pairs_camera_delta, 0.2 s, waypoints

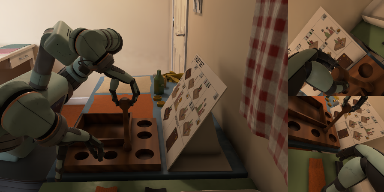R -143 154 546, 2 93 37, 69 -28 67, 81, tips 13 -10 103, 18 89 104, 3 90 105. L -57 19 736, 2 93 37, -100 5 -5, 27, tips 14 -19 104, 18 -59 105, 3 -58 105. Base. Camera 482, -2 -93 -37

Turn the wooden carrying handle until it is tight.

R: position x=+0 y=+0 z=+0 rotation rx=+0.0 ry=+0.0 rz=+0.0 thumb thumb_x=+0 thumb_y=+0 thumb_z=+0 index index_x=+0 index_y=+0 index_z=+0 middle middle_x=+0 middle_y=+0 middle_z=+0 | L: position x=+0 y=+0 z=+0 rotation rx=+0.8 ry=+42.1 rz=+16.8 grip=-15 thumb thumb_x=-1 thumb_y=-13 thumb_z=-3 index index_x=+0 index_y=+9 index_z=-2 middle middle_x=+0 middle_y=+5 middle_z=-2 | base forward=+0 left=-1 turn_left=+0.0
